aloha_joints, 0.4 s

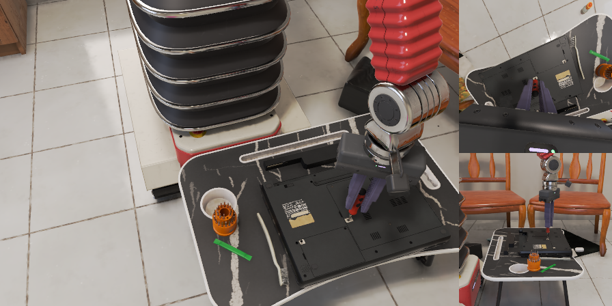R joints -14 90 62 0 28 45, 627 147 368, 0 0 -100, -52 -85 0, 17. Camera 922 -190 1023, -58 17 -79, 29 96 -1
[-0.237, 1.575, 1.074, 0.002, 0.488, 0.783, 0.13]

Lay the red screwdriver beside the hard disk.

[-0.236, 1.587, 1.063, 0.002, 0.488, 0.782, 0.05]
